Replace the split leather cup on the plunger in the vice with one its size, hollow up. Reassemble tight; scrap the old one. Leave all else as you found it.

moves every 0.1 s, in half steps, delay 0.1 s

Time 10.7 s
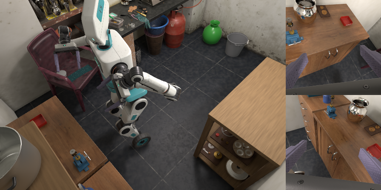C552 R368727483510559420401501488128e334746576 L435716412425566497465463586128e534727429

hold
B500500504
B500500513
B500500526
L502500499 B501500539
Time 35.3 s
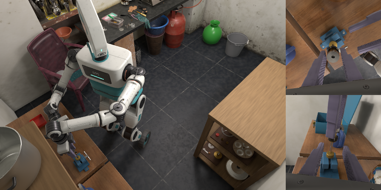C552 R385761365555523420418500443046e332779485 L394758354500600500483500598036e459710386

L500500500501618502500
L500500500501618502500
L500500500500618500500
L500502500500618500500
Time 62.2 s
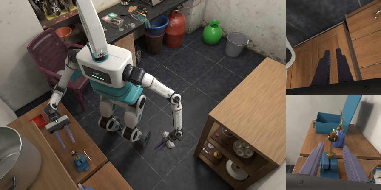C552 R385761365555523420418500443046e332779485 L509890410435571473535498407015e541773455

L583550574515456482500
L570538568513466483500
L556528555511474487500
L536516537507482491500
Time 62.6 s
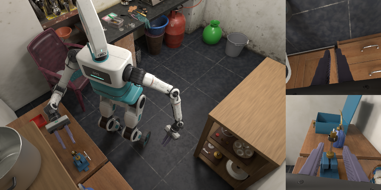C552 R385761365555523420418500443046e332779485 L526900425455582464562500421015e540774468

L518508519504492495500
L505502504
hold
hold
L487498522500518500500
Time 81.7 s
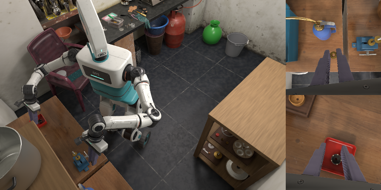C552 R301784418477592470421500562037e304750510 L426745335474592470424500565016e502721384

R483492389493492504500
R482498387493492504500
R482502387493492504500
R484504386493492504500
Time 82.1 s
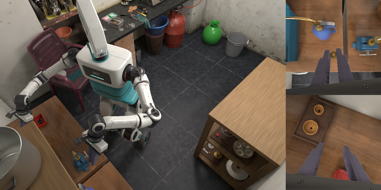C552 R298783395476591465417500556048e308750490 L426744335474592470424500565016e502721384

R483508389491492505500
R483514396492490507500
R487516415492490507500
R491514438493494504500
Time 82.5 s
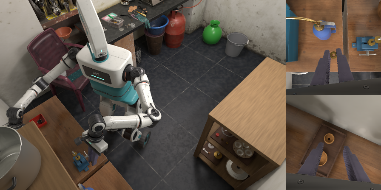C552 R294785372476589460414500551048e315746472 L426745335474592470424500565016e502721384

R493508469
R497502490497498502500
hold
hold
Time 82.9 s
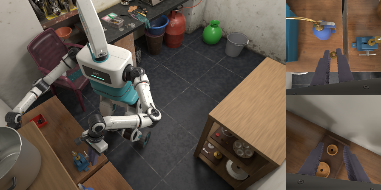C552 R293786366476587457413500549048e318745467 L426744335474592470424500565016e502721384

R499508498500508500497
R498516497500518500500
R499522494500520500500
R500526496500518500497
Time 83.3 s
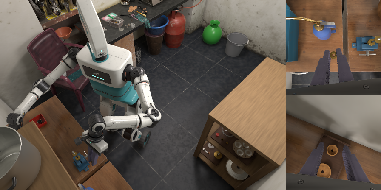C552 R293789365472587459417500556045e319745466 L426745335474592470424500565016e502721384

R499526498500512500500
R499524498500506500497
R499514498
R500506500
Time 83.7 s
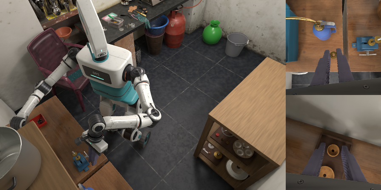C552 R293794364470587462421500562039e322747464 L426745335474592470424500565016e502721384

hold
R499500503500500500497
R498500501500500500496
R500500500500500500497
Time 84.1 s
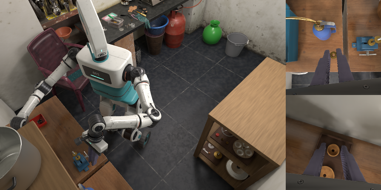C552 R293794365469587462421500562035e322747464 L426745335474592470424500565016e502721384

hold
R500500500500500500497
hold
R500500500500500500497
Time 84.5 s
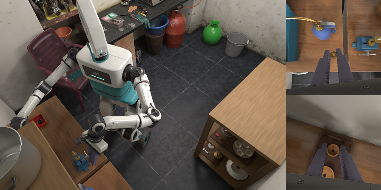C552 R293794365469587462421500562030e322747464 L426745335474592470424500565016e502721384

hold
hold
R500500500500500500497
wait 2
R503474501500498500500
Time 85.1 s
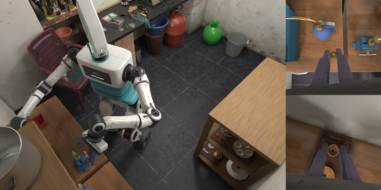C552 R293794365469587461421500562027e322747464 L426745335474592470424500565016e502721384

R509446499500496500500
R519420496500492500500
R532406495502486499500
R536398495502484499500
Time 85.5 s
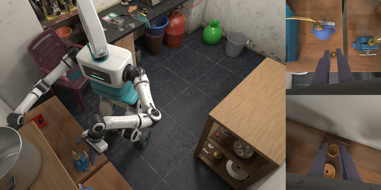C552 R296781364471587460419500558027e321743464 L426745335474592470424500565016e502721384

R541400494500484500500e502460485
R547404493500484500500e509462480
R556410492500482500500
R571422490500482500500
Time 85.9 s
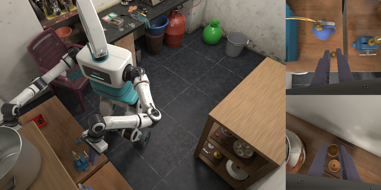C552 R305760363476587457412500547027e321734460 L426744335474592470424500565016e502721384

R584438489500482500500
R598458488502482499500
R604474487502482499500
R607488488500484500500
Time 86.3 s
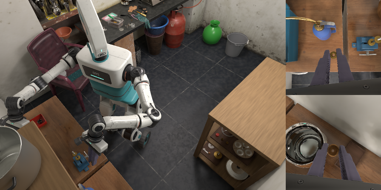C552 R325748361483587455406500535027e325728455 L426745335474592470424500565016e502721384

R608498487500484500500
R609502488500484500500e539508472
R609502488499484498500e543506470
R608502487501484497500e546504472
